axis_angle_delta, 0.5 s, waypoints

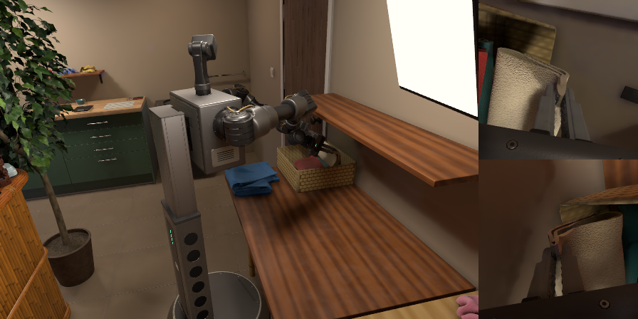R 691 -74 198, 85 -32 -43, -41 13 -90, 9. L 763 145 205, 87 -23 -42, 41 -13 91, 9. Base. Camera -401 -1183 822, 41 82 -40, 88 -47 -6

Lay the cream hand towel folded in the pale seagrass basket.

right position: -4.5 1.5 -5.7; rotation: 0.27 0.96 -0.12 16.9; gripper: 0.5
left position: -4.2 1.2 -5.2; rotation: 0.36 0.93 0.00 17.0; gripper: 0.5
base: 0.0 0.0 0.0
